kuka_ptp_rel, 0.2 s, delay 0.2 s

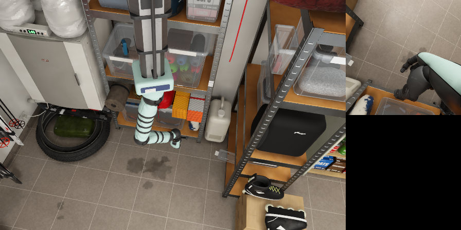R joints 71 -20 82 -11 -53 153, 123 -213 484, 61 -42 -67, -55 38 -74, 32, tips 15 14 125, 23 78 126, 5 43 75, -11 40 66, -27 37 60. Torso joints 292. Base. Camera -906 119 2341, 57 -14 -81, -21 -98 3

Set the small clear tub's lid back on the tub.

PTP_REL {A1 -0.06, A2 -0.07, A3 0.09, A4 0.01, A5 -0.03, A6 0.06}
GRIP(31.9)
SET_torso({t1 -18.5})
